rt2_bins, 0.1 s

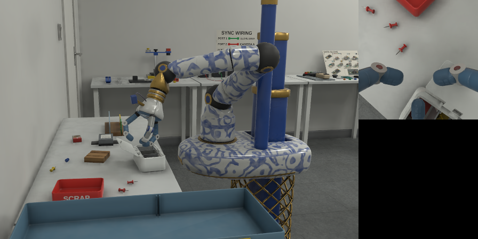R 424 265 105, 42 31 -86, 16 -95 -26, 41, tips 0 -28 133, 25 14 133, -25 14 133. Base. Camera 594 1426 451, -25 -94 -22, -97 25 1

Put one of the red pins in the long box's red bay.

0 134 139 121 119 135 135 182 128 128 128 128 128 128 128 128 128 128 128 128
